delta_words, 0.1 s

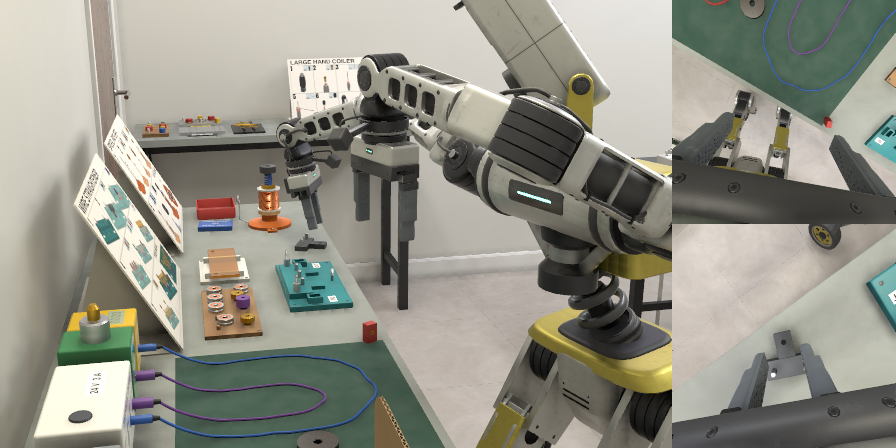R -55 530 1866, 21 98 -5, -22 0 -98, 38. L 65 335 1174, 0 100 0, -48 0 88, 110. Base. Camera 1413, 0 28 96, 100 1 0

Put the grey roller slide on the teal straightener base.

R down 9 tipaway 0 L right 0 B500500500
